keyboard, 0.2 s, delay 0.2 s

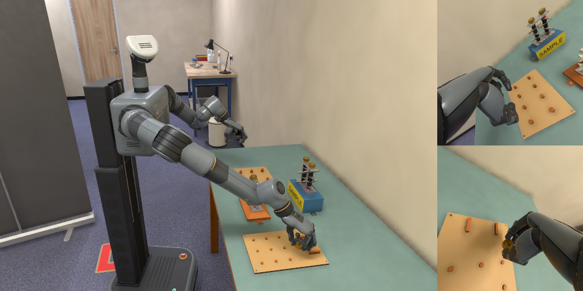R 271 689 734, 0 100 -1, 92 0 -38, 20, tips 16 28 123, 25 65 124, 6 64 125, -13 40 59. L 80 550 1276, 0 100 -1, -99 0 -16, 15, tips 17 -25 108, 26 -69 109, 6 -44 75, -13 -40 67. Base. Camera 754, 0 40 91, 100 0 0

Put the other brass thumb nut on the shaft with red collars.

R> a2 r6 w6 q5 x15 ring 0 1 -2
